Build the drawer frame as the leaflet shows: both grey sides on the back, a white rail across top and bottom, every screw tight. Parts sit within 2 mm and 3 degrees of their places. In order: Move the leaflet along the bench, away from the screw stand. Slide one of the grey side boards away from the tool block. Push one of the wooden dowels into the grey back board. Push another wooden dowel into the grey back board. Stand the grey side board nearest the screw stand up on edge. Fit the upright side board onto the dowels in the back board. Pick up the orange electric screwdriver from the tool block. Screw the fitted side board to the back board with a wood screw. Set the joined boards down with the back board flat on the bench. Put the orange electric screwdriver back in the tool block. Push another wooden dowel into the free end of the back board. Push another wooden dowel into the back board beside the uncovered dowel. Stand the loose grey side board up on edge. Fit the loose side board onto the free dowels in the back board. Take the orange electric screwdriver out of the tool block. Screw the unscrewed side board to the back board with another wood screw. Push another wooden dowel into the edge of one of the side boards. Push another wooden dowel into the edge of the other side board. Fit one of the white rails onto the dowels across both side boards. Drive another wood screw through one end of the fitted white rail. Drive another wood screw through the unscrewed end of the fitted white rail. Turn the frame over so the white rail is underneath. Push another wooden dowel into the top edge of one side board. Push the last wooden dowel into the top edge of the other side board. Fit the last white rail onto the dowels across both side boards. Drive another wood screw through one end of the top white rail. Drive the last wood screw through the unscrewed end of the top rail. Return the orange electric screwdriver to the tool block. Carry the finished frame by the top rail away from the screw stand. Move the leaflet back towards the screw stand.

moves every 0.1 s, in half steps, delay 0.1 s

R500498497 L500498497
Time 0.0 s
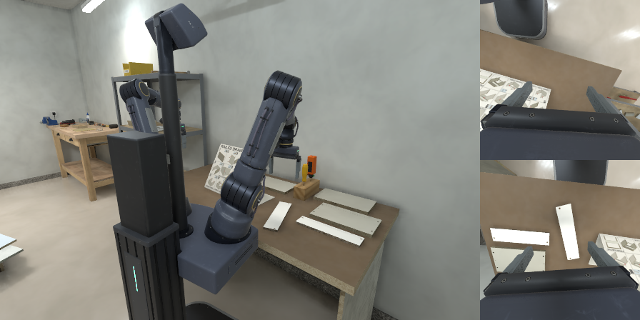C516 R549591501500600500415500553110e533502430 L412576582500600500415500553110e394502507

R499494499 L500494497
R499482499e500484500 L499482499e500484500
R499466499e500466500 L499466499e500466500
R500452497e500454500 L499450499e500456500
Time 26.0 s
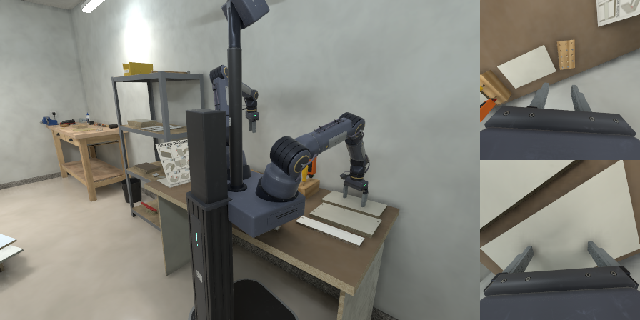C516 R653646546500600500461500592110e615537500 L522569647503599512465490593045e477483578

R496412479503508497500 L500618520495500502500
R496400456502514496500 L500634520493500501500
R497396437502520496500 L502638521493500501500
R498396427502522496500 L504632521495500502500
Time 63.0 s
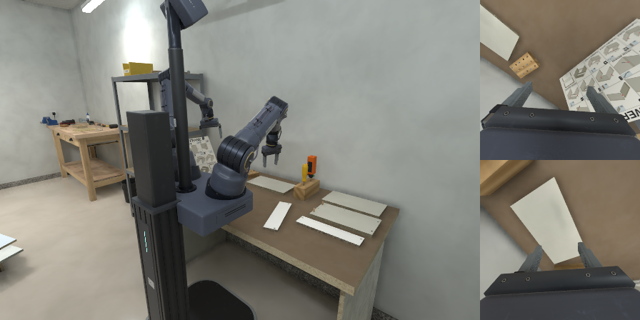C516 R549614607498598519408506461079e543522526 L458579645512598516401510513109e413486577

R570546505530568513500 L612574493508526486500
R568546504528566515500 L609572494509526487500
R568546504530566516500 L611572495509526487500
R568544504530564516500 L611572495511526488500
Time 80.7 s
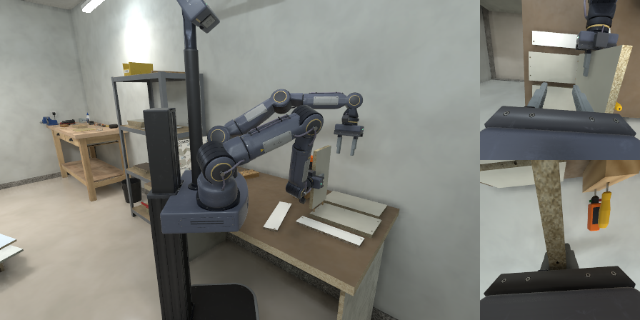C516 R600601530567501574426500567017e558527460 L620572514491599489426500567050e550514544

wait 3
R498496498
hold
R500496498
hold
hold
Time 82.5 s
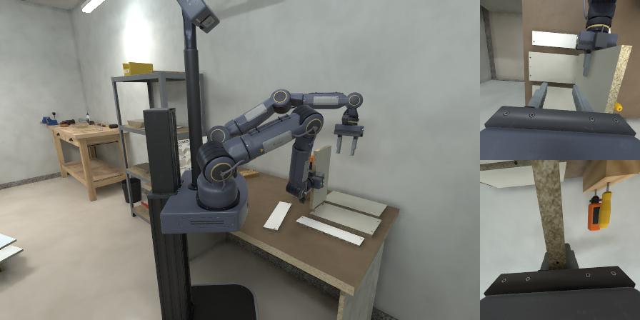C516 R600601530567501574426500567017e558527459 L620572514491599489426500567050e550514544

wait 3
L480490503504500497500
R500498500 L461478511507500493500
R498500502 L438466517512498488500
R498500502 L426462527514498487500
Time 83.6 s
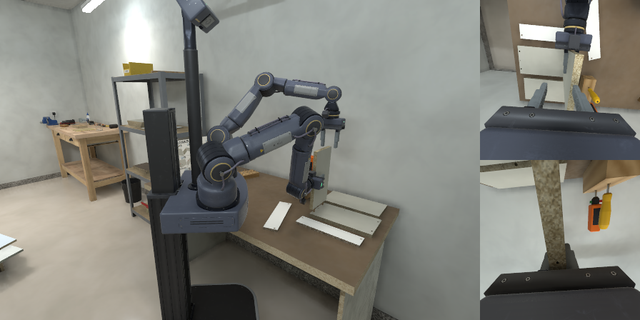C516 R600602530567501574426500567017e558528460 L603565524501600500426501567050e531494555

L489500520
R498496500
hold
hold
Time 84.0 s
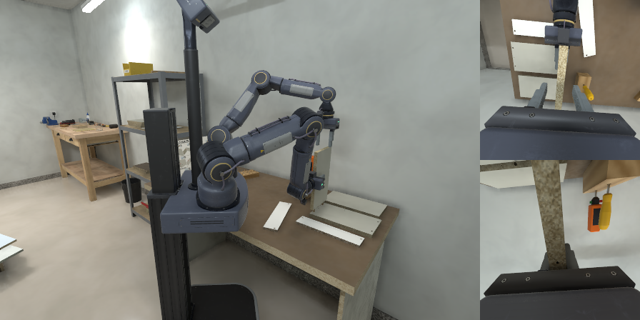C516 R601602530566500575425500566017e558529460 L600565530500600500426500567050e528492558

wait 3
R498502498
R499508496
R499514496
R498516498
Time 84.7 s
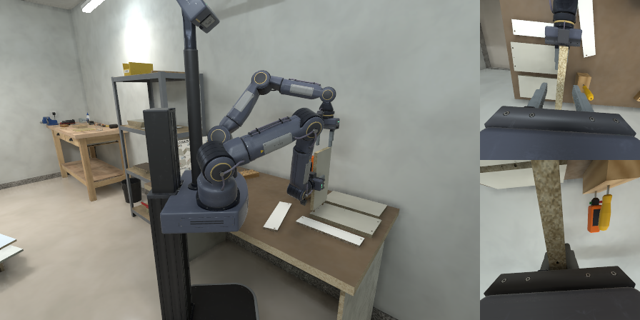C516 R601604530566500575425500566017e559530460 L600565530500600500426500567050e528492558

R496520499
R498524498
R498522498
L500500500
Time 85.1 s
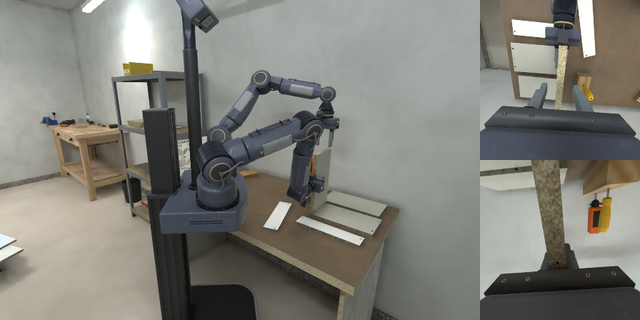C516 R601605530566499575425500566017e559532460 L600565530500600500426500567050e528492558

R498520498
hold
L498502500
L500520500
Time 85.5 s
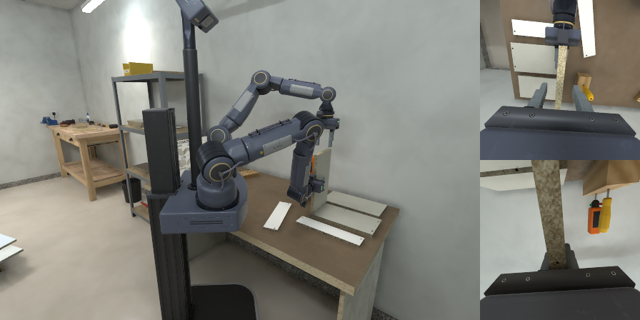C516 R601605530566499575425500566017e559532460 L600565530500600500426500567050e528492558

L500544502
L502564502
L502572502500500500486
L500572500
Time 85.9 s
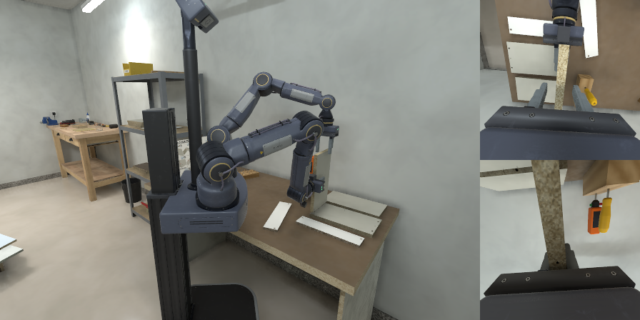C516 R601605530566499575425500566017e559532460 L601576530500600500426500567050e531494558

L500562500
L498554500e517520505
L498540500
L500520500
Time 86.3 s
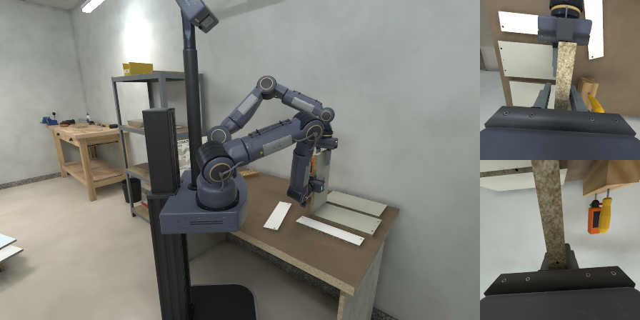C516 R601605530566499575425500566017e559532460 L601589530500600500426500567036e535498558

hold
L498500500
L498498500500500500464
hold
L500498500
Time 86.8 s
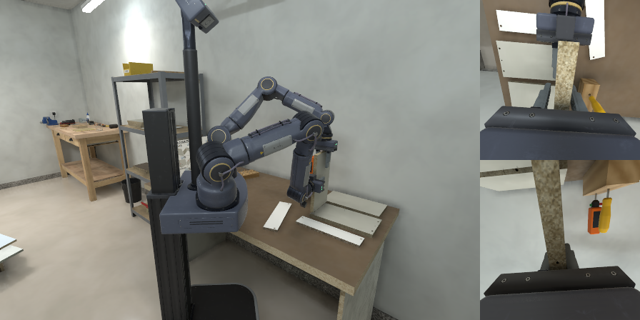C516 R601605530566499575425500566017e559532460 L601591530500600500426500567036e536499559

hold
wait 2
R496520499 L500500500
R496524499 L500506500
R496528499 L500514500
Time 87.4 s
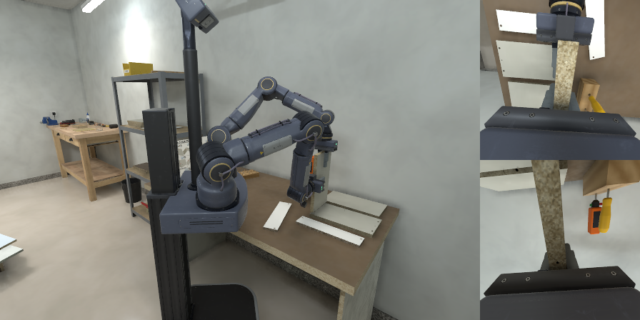C516 R601605530566499575425500566017e559532460 L601591530500600500425500567017e536499559

R496532499 L500520500
R496534499 L500524500
R496534499 L500528500
R496536499 L500532500
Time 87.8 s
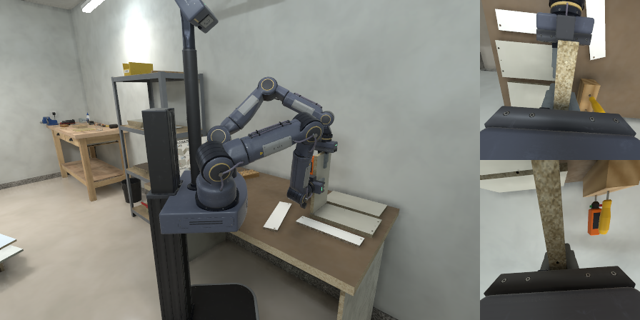C516 R601607530566499575425500566017e560534460 L601592530500600500425500567017e536500559

R496538499 L500538500
R496538499 L500540500
R496536499 L500538500
L500538500
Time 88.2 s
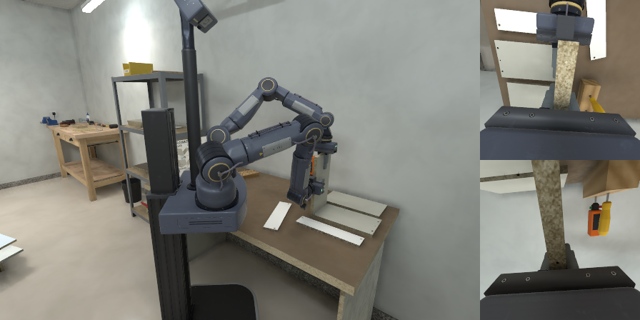C516 R601608530566499575425500566017e560535461 L601593530500600500425500567017e537501558

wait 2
R496526499 L500528500
R498516498 L500518500
R498506500 L500508500
R498500500498500502528 L500502500
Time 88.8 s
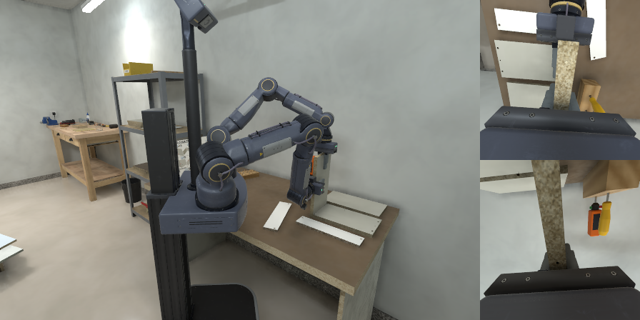C516 R601608530566499575425500566017e560535460 L601593530500600500425500566017e537501558

R498498500 L498500500
hold
hold
L498500498
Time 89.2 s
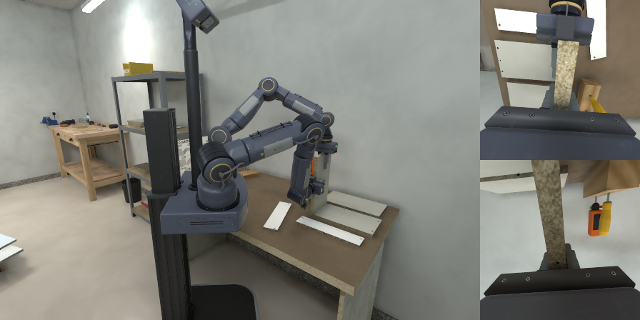C516 R601608530567499575425500567027e560534460 L601593530500600500425500567017e536500558

R498500498500500500500
L498500498500500500528
hold
hold
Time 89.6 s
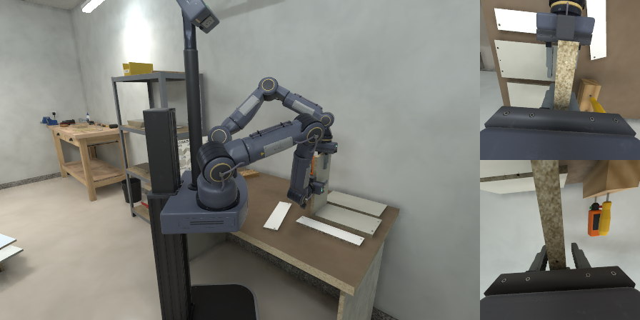C516 R601608530567500575425500567045e560534460 L601593530500600500425500567017e536500558

hold
hold
hold
hold
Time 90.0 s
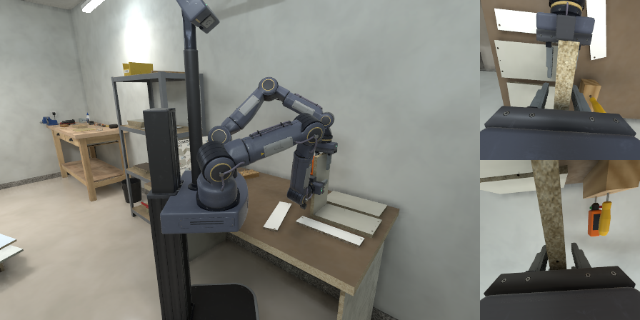C516 R601608530567500575425500567045e560534460 L601593530500600500425500567045e536500558

hold
R495498497 L498494498
R480486481 L498474498
R465474461 L498448500
R450462446 L498424500
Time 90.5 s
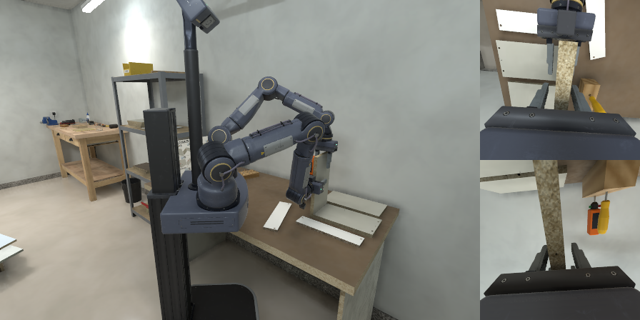C516 R599606528567500575425500567045e560533459 L601590530500600500425500567045e535499558

R442458435 L499412508500500500521
R446456424494504503500 L503416538
R457460414487506506500 L507432574
R474464395476512512500 L510456604e487502541
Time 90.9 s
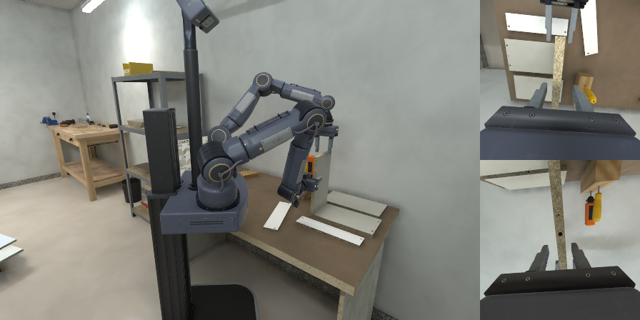C516 R588597513568503573427500568045e558523451 L602573536500600500425500567057e530494560

R489470378465520518500 L512476616
R495470367462524525500e406376437 L513494624
R494470363464526529500e386382439 L513508622
R496470361467530530500e371396437 L512528618
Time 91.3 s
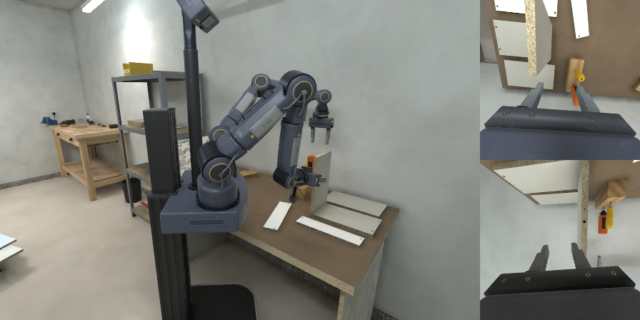C516 R585591488575530560436508576045e544500438 L604569561500600500425500567066e527495568

R495470357469536532500 L512544614
R494470359471538533500 L511560598500502498500
R492470361476538535500 L508568582
R492474386485532531500 L505554552
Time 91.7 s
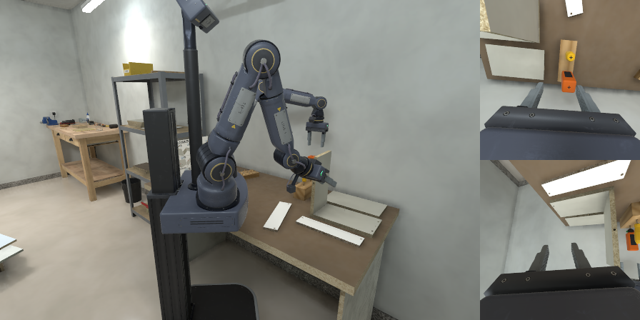C516 R585585458576557531454513588045e516481425 L607579583500600499426501567066e530502576

R493480412490526524500 L503530526502500500500
R495482424491524520500 L500518512
R494482428493524519500 L498516511
R494482428496524521500 L497510507
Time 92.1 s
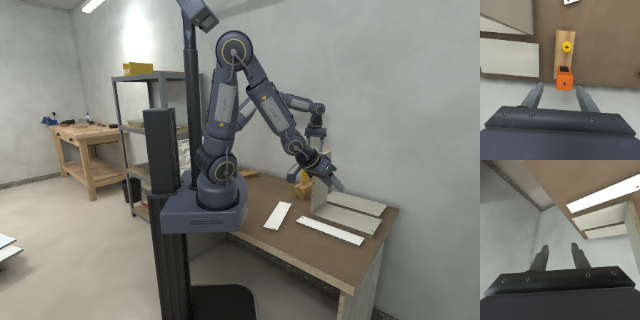C516 R584581440569572512469513594045e499476421 L608586589500600500426500567066e532507579

R494480428498524521500
R494480428497524519500
R489478417498526521500e493496532
R487472393499536529500e505498528
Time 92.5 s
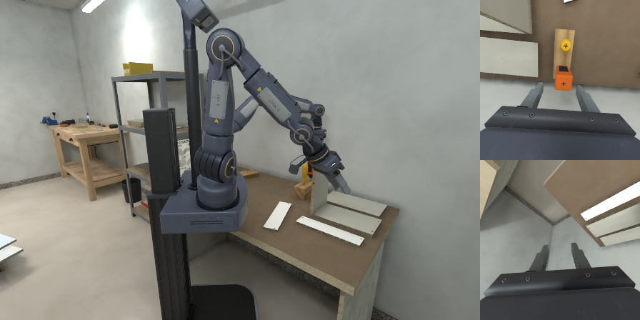C516 R582577425558581500484511598045e493474428 L608587590500600500426500567066e532507580

R484466371502544536500e523502524
R482464365507546537500e544506521
R483464369510544537500e565512511
R482464373514544534500e582518502
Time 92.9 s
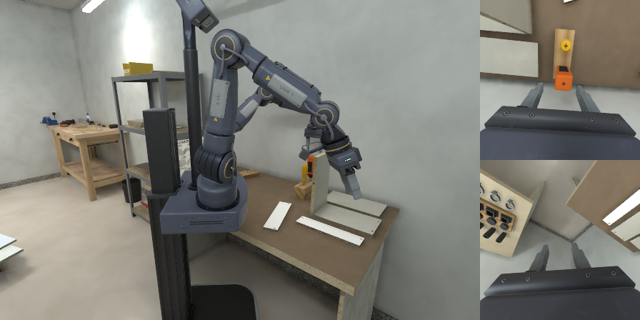C516 R580570399535593489511508599045e496474432 L608587590500600500426500567066e532508580

R483468391515538530500
R486476419512528522500
R491486451506518513500
R494492477503508506500
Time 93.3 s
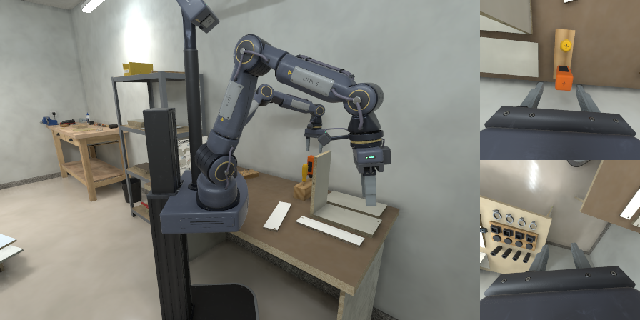C516 R577564378513599492534503594045e512478430 L608587590500600500426500567066e532507580

hold
hold
hold
R498500500
hold
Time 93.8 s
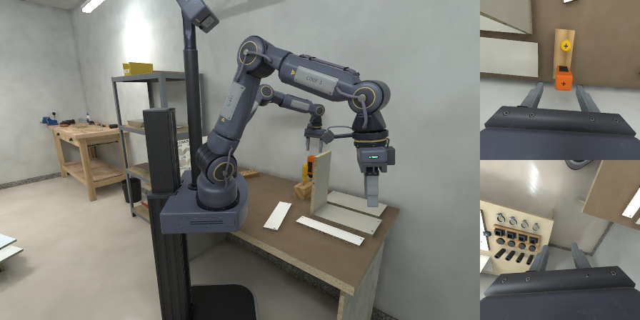C516 R577564377512599493536503593045e514480430 L608587590500600500426500567066e532507580

R496500501 L500498500
R496500501
hold
hold
hold
hold
L498500500
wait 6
L495518505498498500500
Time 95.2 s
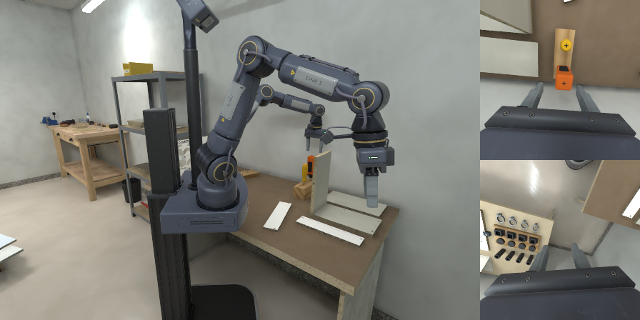C516 R577564377512599493536503593045e514480430 L608587590500600500426500567066e533508580

L490540512498498500496
L490562512498498500500
L493572505
L496580501
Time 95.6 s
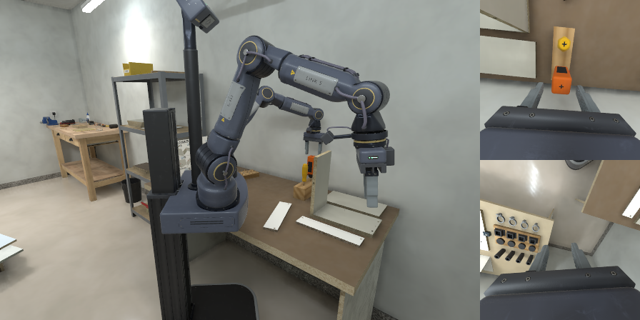C516 R577564377512599493536503593045e514480430 L607595592500600499425501566066e533510581

L498576498500500500500
L498568498e518536509
L498546500e512528508
L498524498e507516505
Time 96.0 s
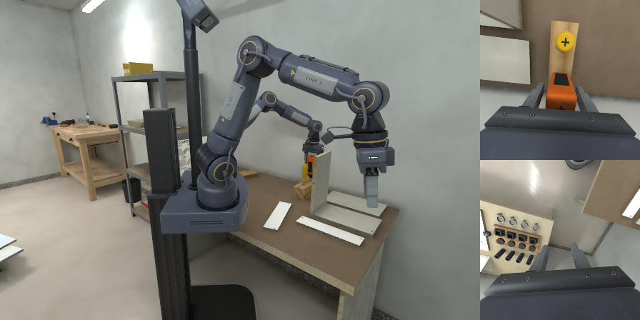C516 R577564377512599493536503593045e514480430 L607611592500600498425501566062e537517583

L498506498
hold
L498498498500500500460
L498498498500500500460
L498498500500500500460
hold
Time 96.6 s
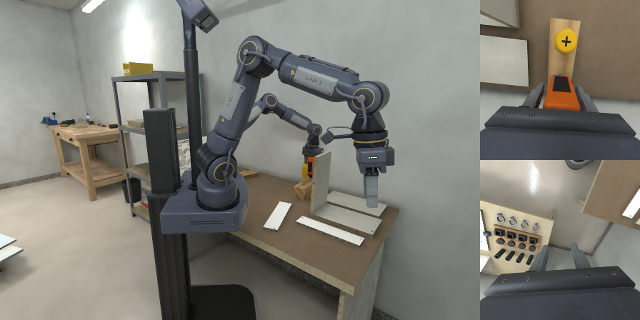C516 R577564377512599493536503593045e514480430 L607614592500600498425501566062e538519584

hold
L498498498500500500460
L500498498500500500490
L498498498500500500490
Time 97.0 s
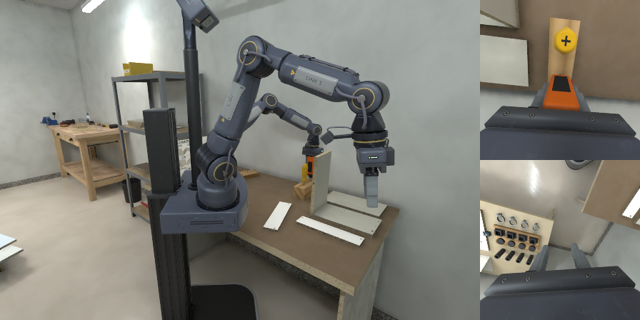C516 R577564377512599493536503593045e514480430 L607614592500600498425501566041e538519584

L498498498500500500490
hold
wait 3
L498470500
L498440500
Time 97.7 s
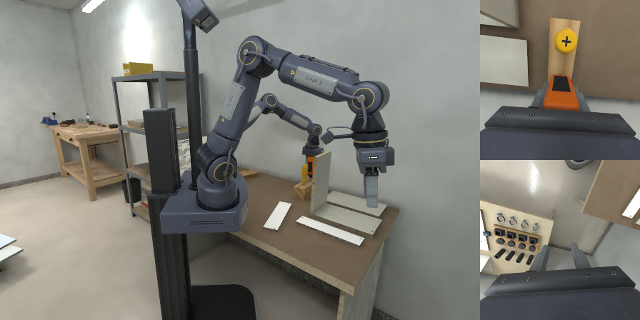C516 R577564377512599493536503593045e514480430 L607614592500600499425500566041e538519584

L498410500
L494398501
L476406516
L451428535
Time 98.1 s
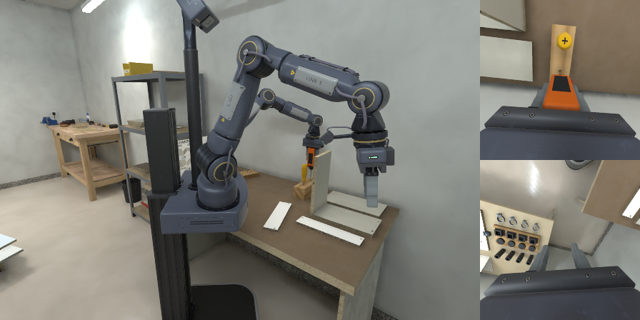C516 R577564377512599493536503593045e514480430 L606599592500600499425501566041e534511582

L421460558
L401488572
L390500580
L390502578
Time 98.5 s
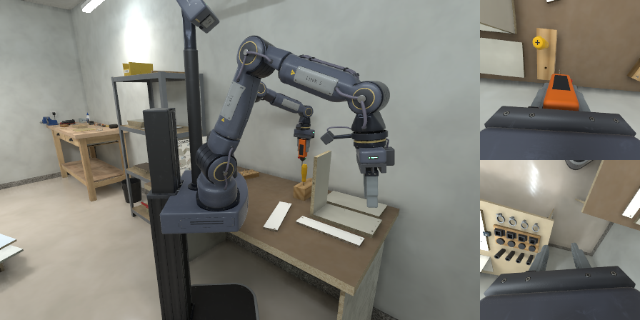C516 R577564377512599493536503593045e514480430 L592589603500600499425501566042e521502586

L392502578502500500500e429476523
L392504578
L390506578
L393506575
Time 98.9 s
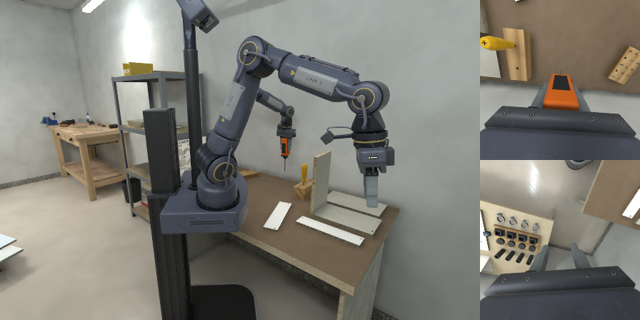C516 R577564377512599493536503593045e514480430 L569591619500600499425501566041e505496590

L392510578
L390512578
L393516575
L395520575
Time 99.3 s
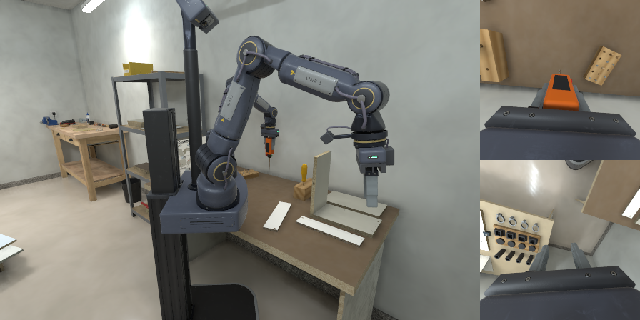C516 R577564377512599493536503593045e514480430 L546594636500600499425501566041e495494593

L399526572
L408530567502500500500
L428528551
L451520533
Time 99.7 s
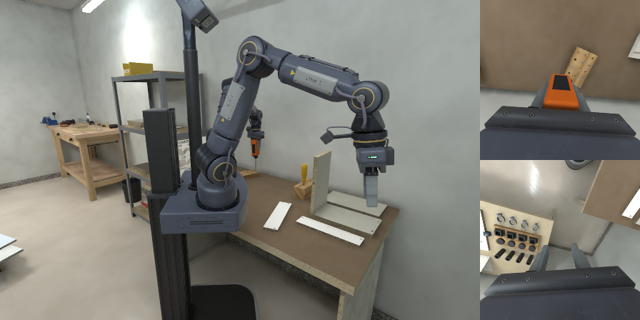C516 R577564377512599493536503593045e514480430 L525600651500600499425501566041e489497597

L478506514
L490500504
hold
hold
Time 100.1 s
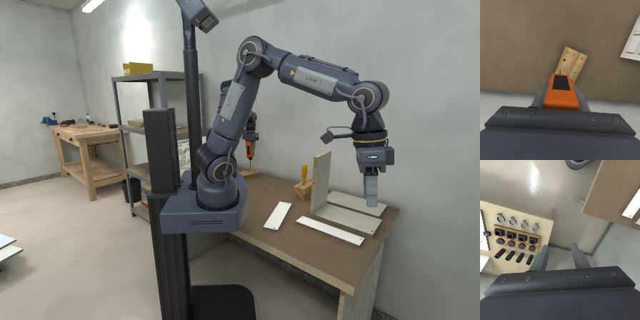C516 R577564377512599493536503593045e514480430 L519603656500600500425500566041e488499600

hold
hold
L499494496
hold
hold
L500496498
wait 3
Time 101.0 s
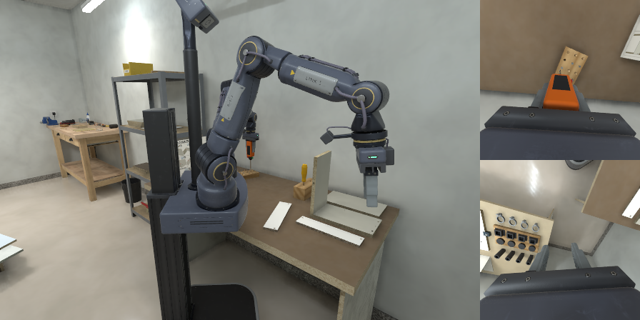C516 R577564377512599493536503593045e514480430 L519603655500600500425500566041e488498599

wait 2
L489498498
L482502499
L484508499
L491512497
L497512496
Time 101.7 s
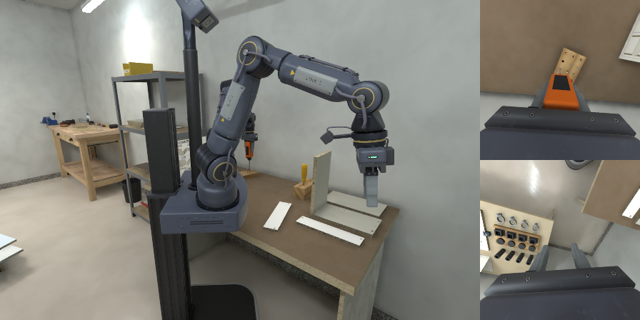C516 R577564377512599493536503593045e514480430 L517604655500600500425500566041e487499600

L498510498
L498512498
hold
L498508498
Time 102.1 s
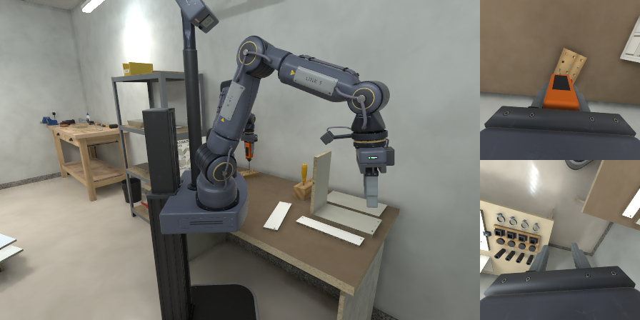C516 R577564377512599493536503593045e514480430 L517605655500600500425500566041e488499600

L498504498
L498492498
L498474498
L498450500
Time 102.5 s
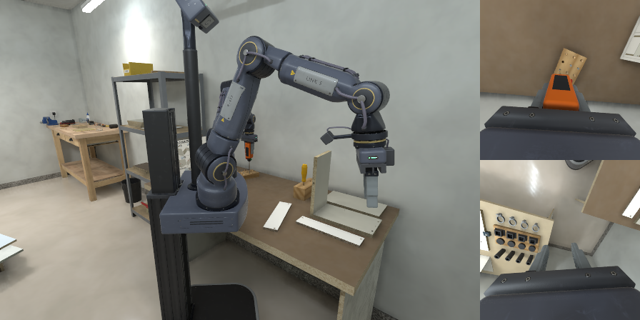C516 R577564377512599493536503593045e514480430 L517605655500600500425500566041e488499600

L498436498
L500442498
L500454498
L498472498
